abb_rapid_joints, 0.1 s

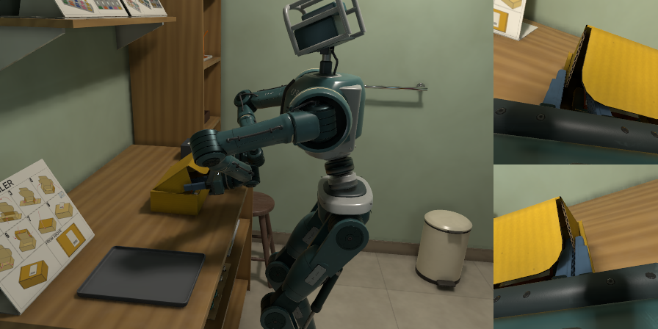R joints 77 28 -128 123 -20 -102 125, 456 -112 107, 98 0 -17, -1 -100 -5, 2. L joints 80 21 -131 122 -11 -107 131, 452 99 102, 98 5 -20, 7 -100 6, 30. Torso joints 395. Base. Camera 111 1383 649, 11 -94 -34, -99 -12 2
T_ROB_R: MoveAbsJ [76.7,28.2,-128.4,123.2,-20.0,-101.8,124.6], vmax, fine, tool0;
T_ROB_R: g_MoveTo 2.1;
T_ROB_L: MoveAbsJ [80.1,20.7,-131.4,121.6,-10.8,-106.8,130.7], vmax, fine, tool0;
T_ROB_L: g_MoveTo 30.5;
Set_torso [395.2];
Set_base [0.0,0.0,0.0];

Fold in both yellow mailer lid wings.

T_ROB_R: MoveAbsJ [76.8,28.3,-128.6,123.1,-20.4,-101.6,124.7], vmax, fine, tool0;
T_ROB_R: g_MoveTo 0.0;
T_ROB_L: MoveAbsJ [80.1,20.6,-131.4,121.5,-10.7,-107.0,130.3], vmax, fine, tool0;
T_ROB_L: g_MoveTo 70.5;
Set_base [0.0,0.1,0.0];
